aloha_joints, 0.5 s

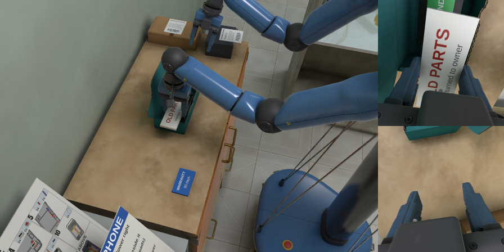R joints 8 28 91 21 -109 -90, 617 -218 136, 19 32 -93, 98 -3 19, 60. L joints -14 37 70 0 -106 -77, 628 76 93, 1 0 -100, -100 3 -1, 55. Torso joints 761. Base. Camera 379 818 1040, 16 -58 -80, -96 -27 1
[-0.252, 0.648, 1.223, -0.007, -1.858, -1.348, 0.58, 0.148, 0.493, 1.580, 0.373, -1.903, -1.564, 0.64, 0.761, 0.000, 0.000, 0.000]

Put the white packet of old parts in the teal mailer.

[-0.365, 0.770, 0.970, 0.000, -1.735, -1.230, 0.54, 0.146, 0.492, 1.584, 0.373, -1.904, -1.562, 0.64, 0.761, 0.000, 0.000, 0.000]
